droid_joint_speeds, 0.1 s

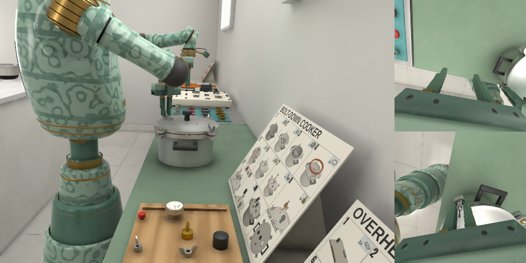R joints 64 -8 -87 92 101 -120 26, 301 117 157, 0 0 -100, 93 38 0, 15. L joints 63 64 -58 113 122 -122 -100, 411 329 254, 0 0 -100, -13 -99 0, 60. Torso joints 414. Base. Camera 242 -1114 422, 15 95 -27, 99 -14 4

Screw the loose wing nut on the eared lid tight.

[0.19, -0.01, -0.16, -0.05, 0.10, 0.24, 1.82, 1.00, 0.00, 0.00, 0.00, -0.01, 0.00, 0.00, -0.01, 0.45, 0.000, 0.000, 0.000, 0.00]
